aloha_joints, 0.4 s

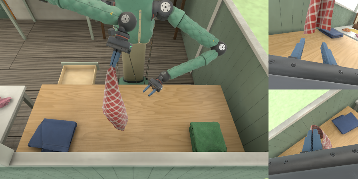R joints 133 29 -111 105 76 -88 97, 821 -98 1517, 69 -33 -64, -44 -90 0, 2. L joints 52 60 -87 127 131 26 -72, 660 104 1035, 71 -70 -8, -70 -71 0, 43. Torso joints 815. Base. Camera 1388 1 2116, -57 0 -82, 0 100 1
[0.900, 1.049, -1.511, 2.215, 2.289, 0.453, -1.250, 0.39, 2.320, 0.510, -1.940, 1.829, 1.322, -1.530, 1.687, 0.02, 0.815, 0.000, 0.000, 0.000]

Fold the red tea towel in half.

[0.868, 1.004, -1.510, 2.216, 2.279, 0.577, -1.279, 0.39, 2.309, 0.430, -1.957, 1.736, 1.366, -1.660, 1.814, 0.00, 0.815, 0.000, 0.000, 0.000]
